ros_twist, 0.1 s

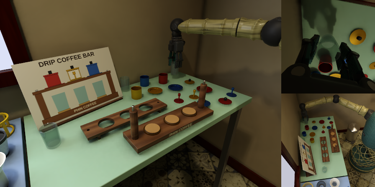R 956 -422 102, 0 0 -100, -99 16 0, 54. Camera 210 367 433, 74 -50 -45, -58 -82 -3

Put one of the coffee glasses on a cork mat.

twist: {linear: {x: -0.134, y: 0.154, z: 0.107}, angular: {x: 0.00, y: -0.01, z: 0.35}}
gripper: {position: 0.049}
